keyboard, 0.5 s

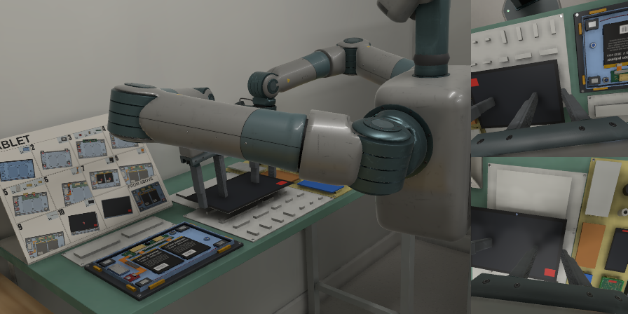R 42 506 1446, -7 100 -5, 71 8 70, 61. L -98 506 1305, 6 100 7, -70 9 -70, 62. Base. Camera 548, -2 29 96, 100 8 0

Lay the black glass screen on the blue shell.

R> a38 s95 x2 L> a39 s95 x2
